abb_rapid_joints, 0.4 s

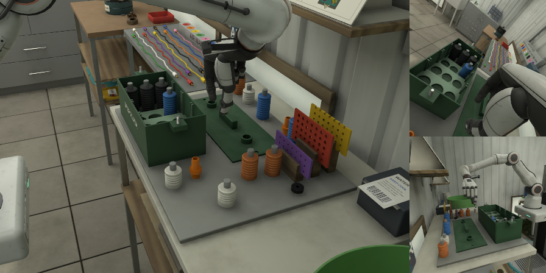R joints 9 34 73 10 102 -141, 662 62 169, -1 9 -100, -4 99 9, 24, tips 21 35 177, 22 99 178, 9 62 105, -14 57 94, -30 56 84. Torso joints 458. Base. Camera 321 -763 612, 30 80 -52, 94 -35 0
MoveAbsJ [8.6,34.3,72.5,9.9,102.3,-141.0], vmax, fine, tool0;
g_MoveTo 24.2;
Set_thumb [21.1,34.7,176.8];
Set_index [21.6,98.5,178.1];
Set_middle [9.1,61.9,105.3];
Set_ring [-13.8,57.4,93.6];
Set_little [-30.0,55.5,84.4];
Set_torso [458.0];
Set_base [0.0,0.0,0.0];

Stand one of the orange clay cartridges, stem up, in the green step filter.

MoveAbsJ [15.4,43.8,60.6,3.6,110.0,-148.3], vmax, fine, tool0;
g_MoveTo 24.6;
Set_thumb [21.3,34.2,176.8];
Set_index [21.0,98.3,178.4];
Set_middle [9.0,62.1,104.9];
Set_ring [-13.8,57.5,93.8];
Set_little [-30.5,55.5,84.5];
Set_base [-0.1,0.0,0.0];
